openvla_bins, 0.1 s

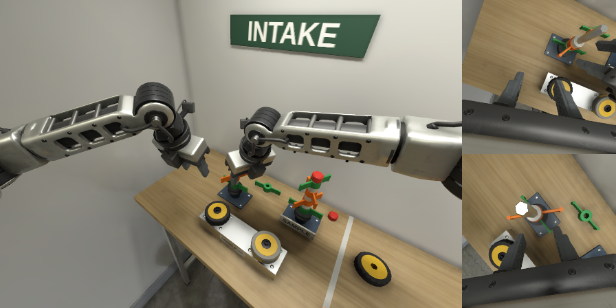R 32 67 522, -15 57 81, 90 -27 35, 46. L -93 37 477, 16 56 81, 88 28 -37, 50. Base. Camera 1340, 0 -80 -61

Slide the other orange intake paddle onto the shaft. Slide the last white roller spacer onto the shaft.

137 138 115 128 139 136 106 128 128 128 128 128 128 115 128 128 128
